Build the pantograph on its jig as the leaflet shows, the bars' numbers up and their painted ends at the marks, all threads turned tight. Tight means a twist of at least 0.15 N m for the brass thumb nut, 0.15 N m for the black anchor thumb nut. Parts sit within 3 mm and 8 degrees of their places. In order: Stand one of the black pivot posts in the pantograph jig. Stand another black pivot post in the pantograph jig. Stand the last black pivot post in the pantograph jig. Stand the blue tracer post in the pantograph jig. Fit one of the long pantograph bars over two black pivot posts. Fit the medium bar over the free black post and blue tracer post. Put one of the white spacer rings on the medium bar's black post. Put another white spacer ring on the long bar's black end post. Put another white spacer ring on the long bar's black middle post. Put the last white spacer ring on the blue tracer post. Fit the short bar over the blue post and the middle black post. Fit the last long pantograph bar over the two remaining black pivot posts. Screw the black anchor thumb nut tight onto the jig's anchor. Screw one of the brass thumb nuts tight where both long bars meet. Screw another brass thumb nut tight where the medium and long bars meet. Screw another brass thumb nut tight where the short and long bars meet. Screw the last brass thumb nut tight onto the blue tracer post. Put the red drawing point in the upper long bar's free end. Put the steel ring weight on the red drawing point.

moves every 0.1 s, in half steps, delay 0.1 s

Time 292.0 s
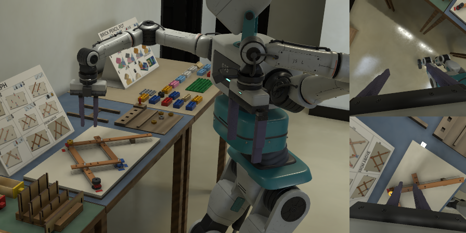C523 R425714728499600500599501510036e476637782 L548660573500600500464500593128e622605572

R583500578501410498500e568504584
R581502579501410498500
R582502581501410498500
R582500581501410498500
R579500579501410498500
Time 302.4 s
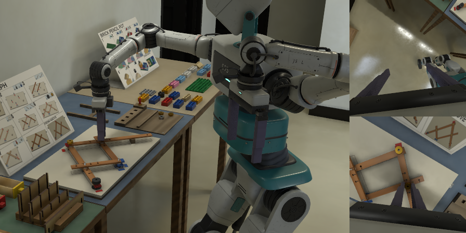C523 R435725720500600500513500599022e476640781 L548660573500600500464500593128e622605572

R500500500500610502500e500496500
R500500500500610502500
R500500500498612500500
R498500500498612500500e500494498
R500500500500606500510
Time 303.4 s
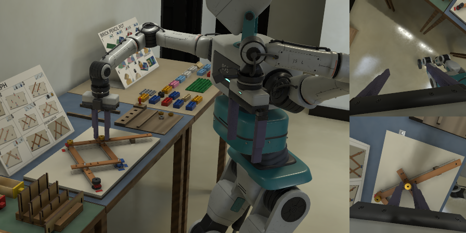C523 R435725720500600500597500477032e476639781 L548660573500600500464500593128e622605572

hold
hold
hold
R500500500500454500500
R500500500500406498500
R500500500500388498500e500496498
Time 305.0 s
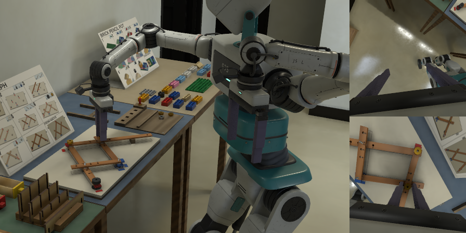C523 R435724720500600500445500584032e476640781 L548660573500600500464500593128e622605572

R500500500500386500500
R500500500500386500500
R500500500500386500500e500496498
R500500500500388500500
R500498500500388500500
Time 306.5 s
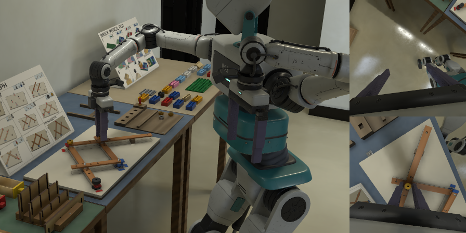C523 R435724720500600500557500418032e476640781 L548660573500600500464500593128e622605572

R500500500500480500500
R500500500498494500500
hold
R500500500500500500500
hold
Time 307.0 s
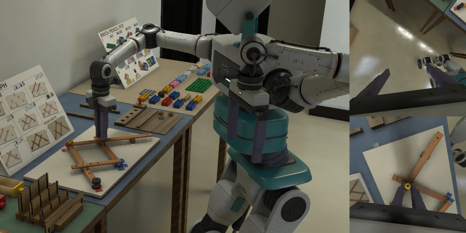C523 R435724720500600500568500427022e476640781 L548660573500600500464500593128e622605572

hold
R500500500500548500500
R500500500500596500500
R500500500500612500500e500496498
R500500500500612500500
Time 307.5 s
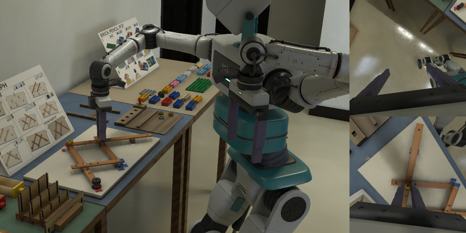C523 R435724720500600500529500404022e476641781 L548660573500600500464500593128e622605572

R500500500500614500500
R500500500500614500500e500496498
R500500500500612500500
R500500498500612500500
R500500498500614500500
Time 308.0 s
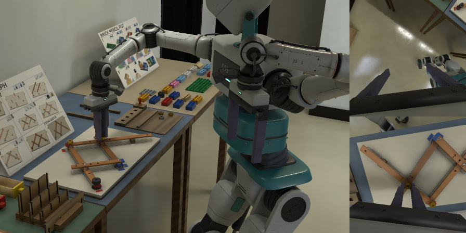C523 R435724721500600500430500429022e476640781 L548660573500600500464500593128e622605572

R500500498500614500500e500494498
R500500498500614500500
R500500498500614502500
R500502500500614502500
R498502500498612500500e500498500
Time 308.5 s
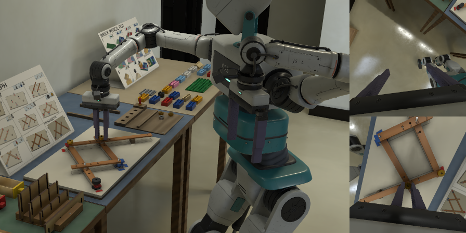C523 R435724720500600501404500528022e476640781 L548660573500600500464500593128e622605572

R498502500498612500500
R498502500500614500500
R498502500500614500500
R498502500500614500500e500496498
R498502500500614500500
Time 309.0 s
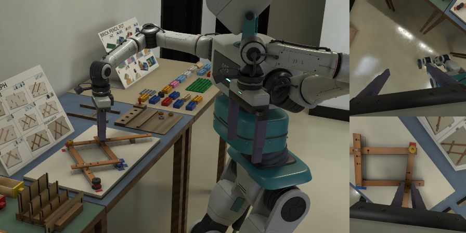C523 R435724720500600500478500598022e476640781 L548660573500600500464500593128e622605572

R498502500500614500500
R498502500500612500500e500496498
R498502500500612500500
R498502500500614502500
R500502500500614502500
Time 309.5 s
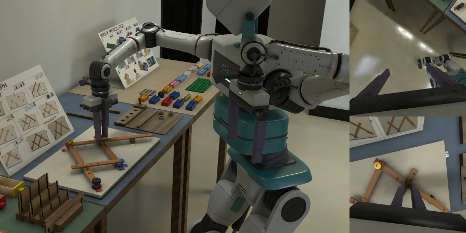C523 R435724720501600500575499566022e475639780 L548660573500600500464500593128e622605572

R500502500499614502500e500494500
R498502500498608500510
R498502500500578500500
R498502500500546500500
R500500500500522500500
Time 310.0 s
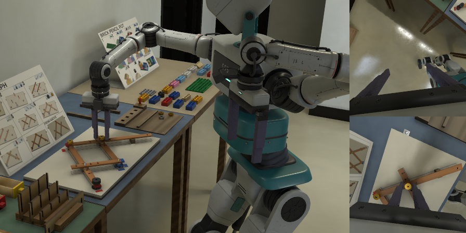C523 R435725720500600500598500483032e476638780 L548660573500600500464500593128e622605572

hold
hold
hold
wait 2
R500500500500452500500
R500500500500404500500
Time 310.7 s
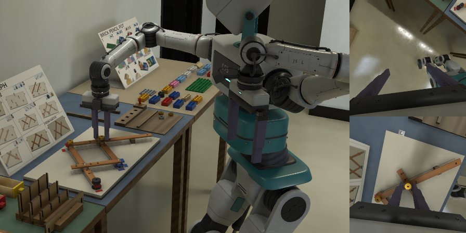C523 R435725720500600500598500481032e476639781 L548660573500600500464500593128e622605572

R500500500500388500500e500500500
R502500500500388500500
R501500498500386500500
R500500500500386500500e500498498
R500500502500388500500
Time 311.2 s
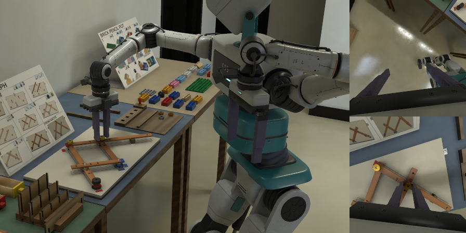C523 R435725720500600500565500576032e476640781 L548660573500600500464500593128e622605572

R500500500500388500500
R500500500500386500500e500500500
R500500500500386500500
R500500500500388500500
R500500500502388500500e500498498
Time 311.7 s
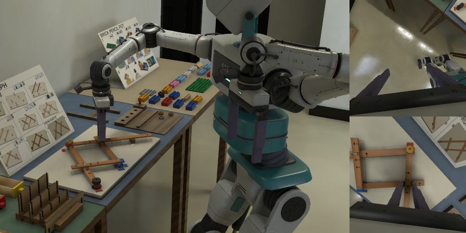C523 R435724720500600500464500593032e476639781 L548660573500600500464500593128e622605572

R498500500502388500500
R500500500500386500500
R500500500500386500500e500502500
R500500500500386500500
R500498500500388500500
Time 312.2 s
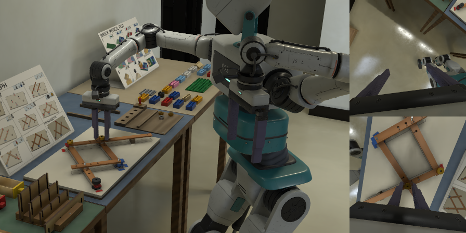C523 R435724720500600500401500513032e476640781 L548659573500600500464500593128e622605572

R500500502500388500500e500494498
R500500500500386500500
R500500498500386500500
R500500500500388500500
R500500500500388500500e500502500
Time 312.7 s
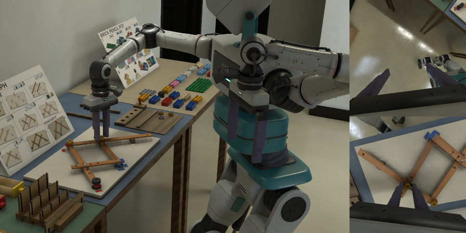C523 R435725720500600500441500419032e476640781 L548660573500600500464500593128e622605572

R500500500500386500500
R500500500500386500500e500496498
R500500500500388500500
R500498500498392500468
R500500500500420500500
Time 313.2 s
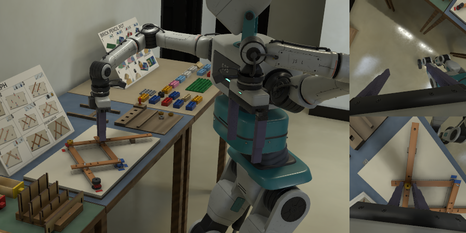C523 R435724720500600500542500409032e476640781 L548660573500600500464500593128e622605572

R498500500500454500500
R500500500500480500500
hold
hold
hold
hold
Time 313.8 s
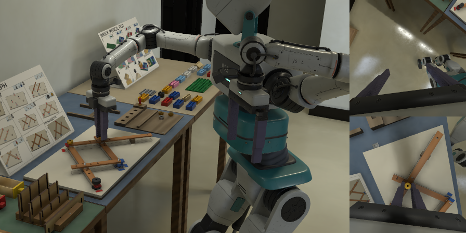C523 R435724720500600500568500426022e476641781 L548660573500600500464500593128e622605572

R500500500500548498500e500496498
R500500500500594498500
R500500500500610500500
R500500500500612500500e500496498
R500500500500614500500
